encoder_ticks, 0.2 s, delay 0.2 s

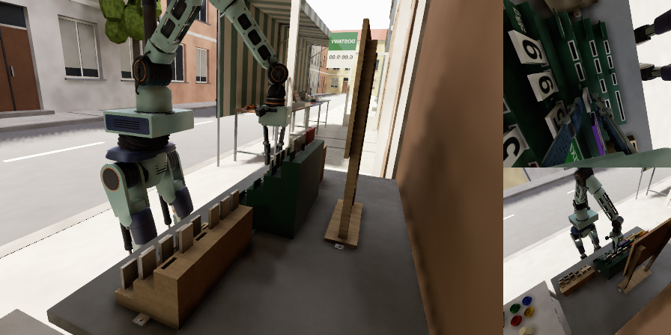R joints 16 38 23 109 -25 37 -64, 502 21 173, 2 -1 -100, -100 6 -2, 24. Torso joints 433. Base. Camera 763 -888 422, -33 90 -29, 93 36 4
2229,2483,2314,3288,1766,2468,1321,24,433,0,0,2048

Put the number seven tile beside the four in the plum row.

2256,2449,2334,3288,1786,2501,1294,24,433,0,0,2048
